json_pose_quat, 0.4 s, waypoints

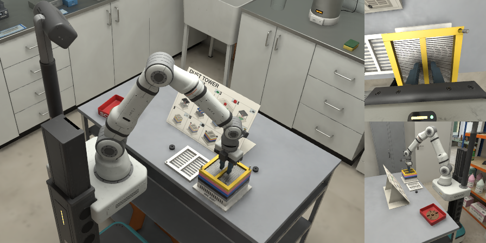R 364 -356 976, 0 0 -100, 1 -100 0, 26. Base. Camera -716 -1026 2283, 58 50 -65, 68 -73 6
{"arm": {"position": [0.364, -0.356, 0.976], "rotation": [0.000, 1.000, 0.005, -0.001], "gripper": 0.026}, "base": [0.000, 0.000, 0.000]}

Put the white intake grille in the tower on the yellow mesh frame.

{"arm": {"position": [0.364, -0.311, 0.999], "rotation": [0.001, 1.000, 0.005, 0.000]}}
